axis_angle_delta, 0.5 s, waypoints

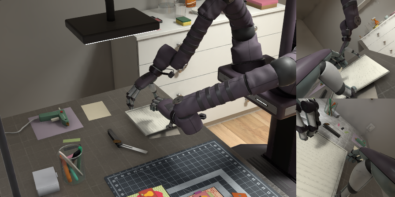R 604 -183 33, 4 -1 -100, 100 -5 4, 114, tips 10 -21 138, 21 111 140, 4 109 141, -13 110 136, -28 111 118. L 605 -5 60, 1 -63 -78, -1 78 -63, 72, tips 16 1 139, 21 -85 141, 4 -86 140, -13 -86 136, -27 -89 121. Camera 1260 1219 923, -38 -79 -49, -89 45 -4

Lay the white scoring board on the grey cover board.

right position: 1.3 7.8 -0.7; rotation: 0.52 -0.30 0.80 0.5; gripper: 11.2; thumb: 0.9 0.1 0.1; index: 0.5 -0.5 0.1; ring: 0.0 0.0 0.0
left position: 1.2 6.5 -0.6; rotation: -0.90 0.12 -0.43 1.1; gripper: 5.7; thumb: -0.2 -0.9 0.0; index: 0.0 0.0 0.0; middle: 0.0 -0.1 0.0; ring: 0.0 0.0 0.0; little: 0.0 0.0 0.0
